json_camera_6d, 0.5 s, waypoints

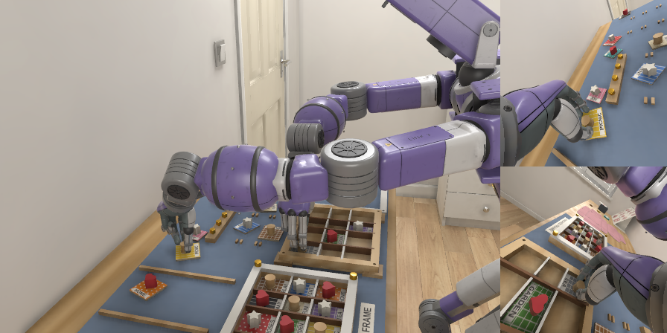R 107 156 923, 3 95 31, -34 30 -89, 11, tips 14 34 124, 24 62 125, 6 57 125, -10 43 56. L -143 164 949, 5 93 37, 46 31 -84, 28, tips 15 -25 124, 24 -68 126, 6 -68 125, -10 -40 66. Base. Camera 531, -5 -93 -37
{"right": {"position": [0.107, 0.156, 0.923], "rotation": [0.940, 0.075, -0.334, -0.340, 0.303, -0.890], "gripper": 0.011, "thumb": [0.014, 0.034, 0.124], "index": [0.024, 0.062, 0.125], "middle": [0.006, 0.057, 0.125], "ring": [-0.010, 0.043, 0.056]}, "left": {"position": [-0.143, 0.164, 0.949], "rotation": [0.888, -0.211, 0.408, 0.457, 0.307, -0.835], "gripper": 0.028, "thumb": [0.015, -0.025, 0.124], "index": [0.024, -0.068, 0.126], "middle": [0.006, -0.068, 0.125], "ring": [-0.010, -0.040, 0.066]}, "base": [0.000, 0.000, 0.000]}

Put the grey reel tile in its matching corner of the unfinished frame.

{"right": {"position": [0.107, 0.153, 0.922], "rotation": [0.939, 0.071, -0.335, -0.341, 0.304, -0.890], "gripper": 0.019, "thumb": [0.014, 0.029, 0.124], "index": [0.024, 0.067, 0.125], "middle": [0.006, 0.063, 0.125], "ring": [-0.010, 0.043, 0.056]}, "left": {"position": [-0.143, 0.163, 0.949], "rotation": [0.884, -0.213, 0.415, 0.464, 0.304, -0.832], "gripper": 0.000, "thumb": [0.015, -0.033, 0.124], "index": [0.023, -0.056, 0.126], "middle": [0.006, -0.057, 0.125], "ring": [-0.010, -0.041, 0.065]}, "base": [0.000, 0.000, 0.000]}
